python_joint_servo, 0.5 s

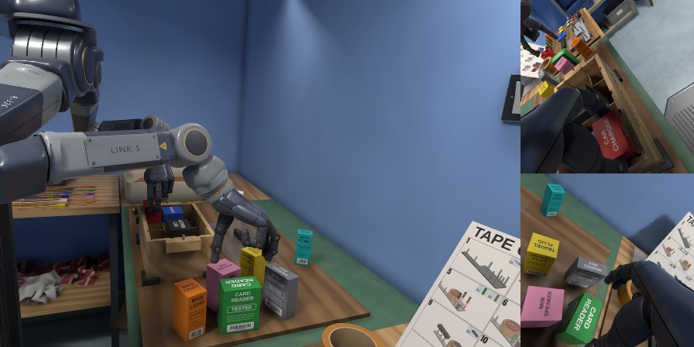R joints 102 62 -106 121 40 -59 30, 391 -332 166, 0 0 -100, 100 -7 0, 87, tips 15 -4 125, 24 97 126, 6 97 126, -10 40 66, -21 39 59. L joints 83 44 -113 122 67 -73 -46, 269 93 133, -2 0 -100, -1 100 0, 60, tips 15 -8 125, 24 -83 126, 7 -83 125, -10 -43 56, -22 -42 51. Torso joints 670. Base. Camera 172 -905 462, 38 90 -22, 92 -38 8
right.servo_j([1.788, 1.078, -1.850, 2.108, 0.703, -1.028, 0.531])
right.gripper.move(0.087)
right.move_thumb(0.015, -0.004, 0.125)
right.move_index(0.024, 0.097, 0.126)
right.move_middle(0.006, 0.097, 0.126)
right.move_ring(-0.010, 0.040, 0.066)
right.move_little(-0.021, 0.039, 0.059)
left.servo_j([1.447, 0.768, -1.979, 2.137, 1.163, -1.273, -0.798])
left.gripper.move(0.060)
left.move_thumb(0.015, -0.008, 0.125)
left.move_index(0.024, -0.083, 0.126)
left.move_middle(0.007, -0.083, 0.125)
left.move_ring(-0.010, -0.043, 0.056)
left.move_little(-0.022, -0.042, 0.051)
torso.move(0.670)
base.move(0.000, 0.000, 0.000)

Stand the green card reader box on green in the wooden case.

right.servo_j([1.788, 1.086, -1.963, 2.054, 0.622, -0.920, 0.588])
right.move_ring(-0.010, 0.040, 0.065)
left.servo_j([1.296, 0.854, -1.802, 2.076, 1.397, -1.423, -1.046])
left.gripper.move(0.070)
left.move_thumb(0.016, -0.005, 0.124)
left.move_index(0.024, -0.089, 0.126)
left.move_middle(0.007, -0.089, 0.125)
left.move_ring(-0.010, -0.041, 0.062)
left.move_little(-0.022, -0.040, 0.056)
